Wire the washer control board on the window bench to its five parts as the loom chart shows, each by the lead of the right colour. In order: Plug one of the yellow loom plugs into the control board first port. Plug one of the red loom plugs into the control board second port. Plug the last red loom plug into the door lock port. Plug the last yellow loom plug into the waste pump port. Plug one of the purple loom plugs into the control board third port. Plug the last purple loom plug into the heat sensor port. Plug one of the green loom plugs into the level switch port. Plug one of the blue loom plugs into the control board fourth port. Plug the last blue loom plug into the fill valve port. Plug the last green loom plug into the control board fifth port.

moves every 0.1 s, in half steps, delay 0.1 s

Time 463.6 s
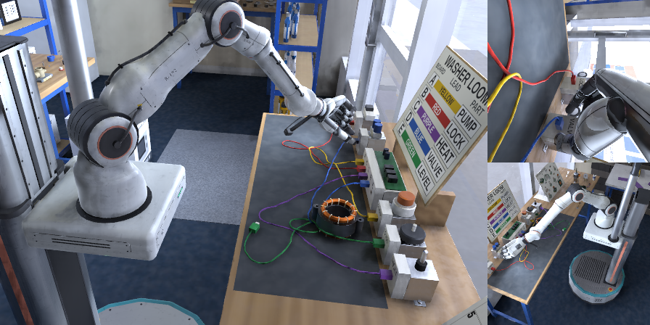C532 R597660562578562490516495599027t521533676i522600678m509562604r486557593l469556584e483548485

R445456453498496500500
R438462432498492500500
R435470416500486500500
R437480410500482502500
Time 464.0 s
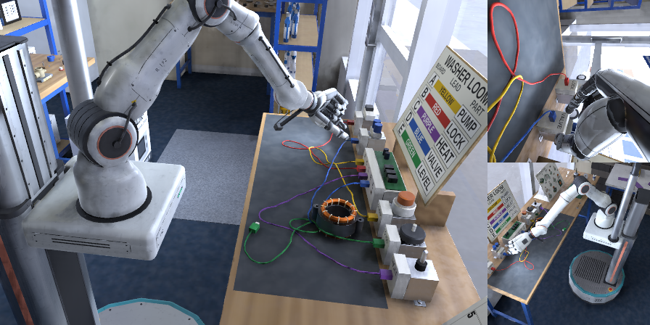C532 R585651552579561494511495599027t521533676i522600678m509562605r486557594l470555585e475534475

R437488408498478502500
R437492406498476502500
R437496404500476504500
R439496404500474504500
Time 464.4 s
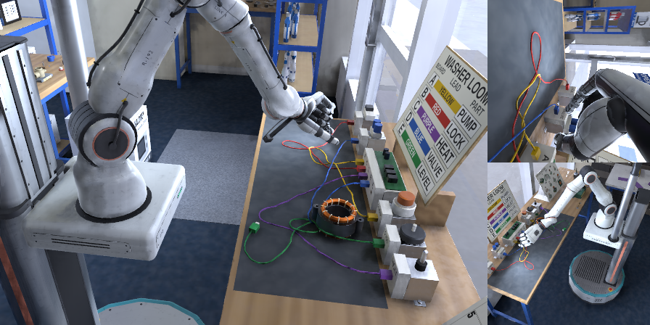C532 R571648533579561508493495600027t521533676i522600678m509562605r486557594l470555585e469524461

R439498406498472504500
R439500406498470502500
R437500404498468502500
R439500404500468504500
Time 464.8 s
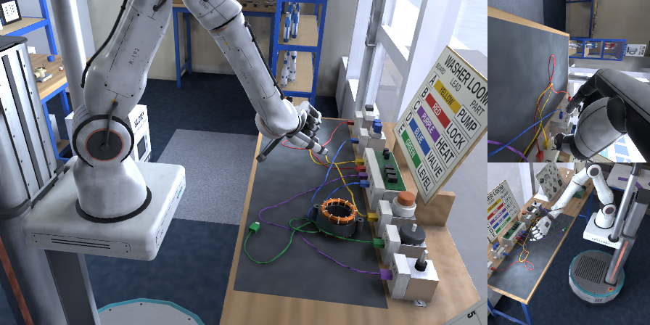C532 R557647514575561525471496596027t521533676i522600678m509562605r486557594l470555585e465520449

R439502404500468504500
R439504404498470504500
R439504406498470504500
R439502406498470502500
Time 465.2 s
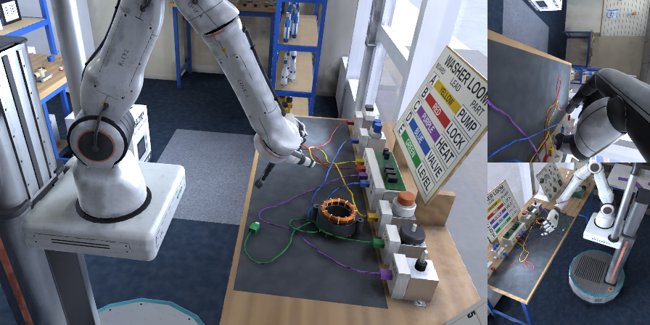C532 R543647494566561543449495586027t521533676i522600678m509562605r486557594l470555585e464519438

R441504406498470502500
R441506406498472504500
R441506406496474504500
R439506408496474502500
